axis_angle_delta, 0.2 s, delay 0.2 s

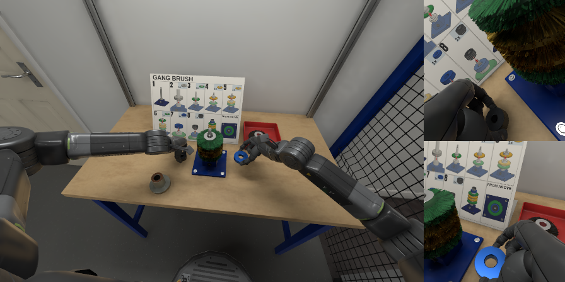R 479 -57 77, -5 56 -83, 100 8 0, 32, tips 15 14 125, 15 77 125, 6 45 63, -10 42 56, -22 42 51. L 491 196 17, 0 0 -100, -99 14 0, 18, tips 16 -25 124, 16 -70 125, 7 -45 63, -10 -42 56, -22 -42 51. Base. Head 7 46. Camera 80 11 575, 68 9 -73, 13 -99 0

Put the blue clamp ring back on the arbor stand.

right position: 0.1 1.6 8.9; rotation: -0.02 0.01 1.00 4.0; gripper: 1.7; thumb: 0.1 2.4 -0.4; index: 0.2 -2.2 -0.4; middle: 0.0 0.0 0.0; ring: 0.0 -0.1 0.1; little: 0.1 0.0 0.0
left position: 0.0 0.0 0.0; gripper: 0.2; thumb: 0.2 -2.0 -0.6; index: 0.3 2.0 -0.6; middle: 0.0 0.0 0.0; ring: 0.0 0.0 0.1; little: 0.0 0.0 0.0
base: 0.0 0.0 0.0
